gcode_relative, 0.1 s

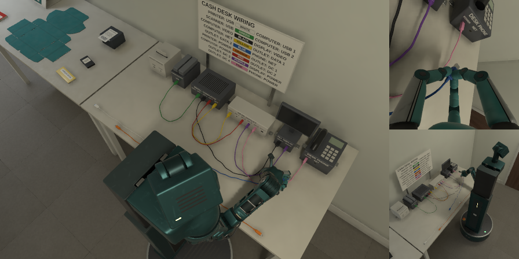R 217 468 89, 41 62 -67, 91 -20 37, 5, tips 0 -14 151, 3 2 145, -13 8 151. Base. Camera 221 -151 1292, -35 40 -85, 78 63 -3

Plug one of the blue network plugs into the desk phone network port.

G91 G1 X12.8 Y13.0 Z0.0 A0.0 B0.0 C3.6 S0.0
